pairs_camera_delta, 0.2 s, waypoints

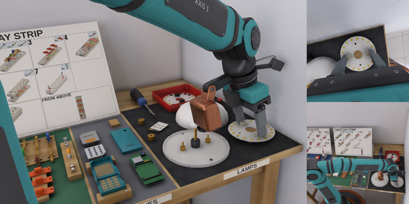R 239 55 692, 31 83 47, 39 34 -86, 67. Camera 369, -7 -92 -39

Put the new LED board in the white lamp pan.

position x=-2 y=-16 z=-7 grip=-12
